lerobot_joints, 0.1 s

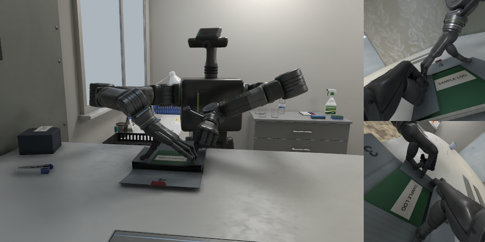R joints 98 50 -95 84 123 -66 -52, 503 -202 21, 1 1 -100, 17 98 1, 96, tips 14 -37 106, 21 130 107, 5 131 107, -12 131 105, -31 125 84. L joints 106 8 -111 115 22 -78 128, 466 -113 39, 48 -35 -81, -85 3 -52, 0, tips 21 -44 80, 17 -47 124, 6 -43 74, -10 -40 67, -22 -38 60. Torso joints 376. Camera 1375 -188 346, -98 3 -21, 3 100 0
{"right_j1.pos": 98.2, "right_j2.pos": 49.7, "right_j3.pos": -95.3, "right_j4.pos": 84.2, "right_j5.pos": 123.4, "right_j6.pos": -65.8, "right_j7.pos": -51.6, "right_grip.pos": 100, "right_thumb_x.pos": 14.4, "right_thumb_y.pos": -36.5, "right_thumb_z.pos": 105.8, "right_index_x.pos": 21.2, "right_index_y.pos": 130.0, "right_index_z.pos": 106.9, "right_middle_x.pos": 4.6, "right_middle_y.pos": 131.1, "right_middle_z.pos": 107.3, "right_ring_x.pos": -12.2, "right_ring_y.pos": 131.0, "right_ring_z.pos": 104.7, "right_little_x.pos": -30.6, "right_little_y.pos": 124.9, "right_little_z.pos": 83.6, "left_j1.pos": 105.6, "left_j2.pos": 8.0, "left_j3.pos": -111.4, "left_j4.pos": 115.2, "left_j5.pos": 22.4, "left_j6.pos": -77.5, "left_j7.pos": 128.5, "left_grip.pos": 0, "left_thumb_x.pos": 20.9, "left_thumb_y.pos": -43.9, "left_thumb_z.pos": 80.5, "left_index_x.pos": 17.3, "left_index_y.pos": -47.2, "left_index_z.pos": 124.3, "left_middle_x.pos": 6.0, "left_middle_y.pos": -43.4, "left_middle_z.pos": 74.5, "left_ring_x.pos": -10.1, "left_ring_y.pos": -40.0, "left_ring_z.pos": 66.6, "left_little_x.pos": -22.0, "left_little_y.pos": -38.3, "left_little_z.pos": 60.0, "t1.pos": 376.2}

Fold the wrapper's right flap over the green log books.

{"right_j1.pos": 98.4, "right_j2.pos": 49.5, "right_j3.pos": -96.5, "right_j4.pos": 84.4, "right_j5.pos": 123.4, "right_j6.pos": -65.1, "right_j7.pos": -51.6, "right_grip.pos": 100, "right_thumb_x.pos": 13.0, "right_thumb_y.pos": -35.6, "right_thumb_z.pos": 106.8, "right_index_x.pos": 21.3, "right_index_y.pos": 129.7, "right_index_z.pos": 107.4, "right_middle_x.pos": 4.7, "right_middle_y.pos": 130.2, "right_middle_z.pos": 108.1, "right_ring_x.pos": -12.2, "right_ring_y.pos": 131.1, "right_ring_z.pos": 104.6, "right_little_x.pos": -30.4, "right_little_y.pos": 125.0, "right_little_z.pos": 83.5, "left_j1.pos": 112.0, "left_j2.pos": 18.3, "left_j3.pos": -109.8, "left_j4.pos": 117.6, "left_j5.pos": 33.5, "left_j6.pos": -57.1, "left_j7.pos": 114.4, "left_grip.pos": 0, "left_thumb_x.pos": 21.5, "left_thumb_y.pos": -43.8, "left_thumb_z.pos": 80.4, "left_index_x.pos": 17.0, "left_index_y.pos": -47.9, "left_index_z.pos": 124.8, "left_middle_x.pos": 5.7, "left_middle_y.pos": -43.8, "left_middle_z.pos": 74.5, "left_ring_x.pos": -10.2, "left_ring_y.pos": -40.1, "left_ring_z.pos": 66.6, "left_little_x.pos": -21.9, "left_little_y.pos": -38.3, "left_little_z.pos": 59.9, "t1.pos": 377.5}
